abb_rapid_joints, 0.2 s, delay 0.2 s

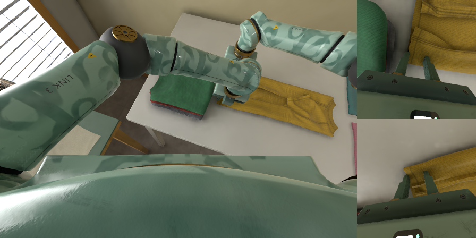R joints 82 38 -92 81 -131 89 39, 561 -239 798, 5 -2 -100, -33 -94 0, 34. L joints 88 -21 -110 68 93 -80 100, 423 -191 803, 24 -10 -97, -34 -94 1, 34. Torso joints 283. Base. Head 0 69. Camera 145 0 1291, 36 0 -93, 0 -100 0
T_ROB_R: MoveAbsJ [82.4,37.7,-91.6,80.6,-130.8,89.1,38.5], vmax, fine, tool0;
T_ROB_R: g_MoveTo 33.8;
T_ROB_L: MoveAbsJ [88.2,-21.3,-109.6,68.0,93.1,-79.7,100.0], vmax, fine, tool0;
T_ROB_L: g_MoveTo 34.4;
Set_torso [282.5];
Set_base [0.0,0.0,0.0];
Set_head [0.1,68.8];

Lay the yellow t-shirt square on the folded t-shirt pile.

T_ROB_R: MoveAbsJ [82.1,37.4,-91.6,80.0,-130.8,88.7,38.5], vmax, fine, tool0;
T_ROB_L: MoveAbsJ [87.7,-21.5,-109.7,67.1,92.7,-79.3,99.4], vmax, fine, tool0;
